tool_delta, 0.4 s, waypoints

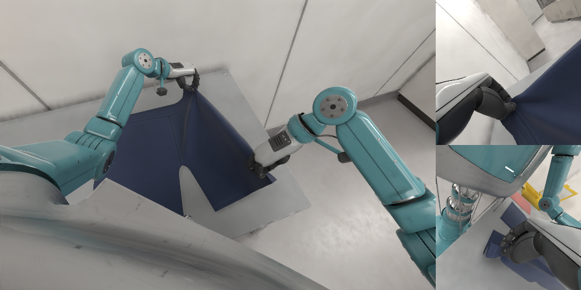R 118 459 210, 1 100 0, -97 1 -26, 0, tips 16 45 122, 26 54 125, 5 55 125. L -94 501 559, 19 97 16, -76 25 -60, 0, tips 18 -44 122, 16 -60 125, 3 -54 124. Base. Head 25 58. Camera 603, 0 85 53, 100 0 0

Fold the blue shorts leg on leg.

R501500501500500500500t504528485i493481491m500490495 L499500500500500500500t502475487i504523490m501508496 B497504499 E500500
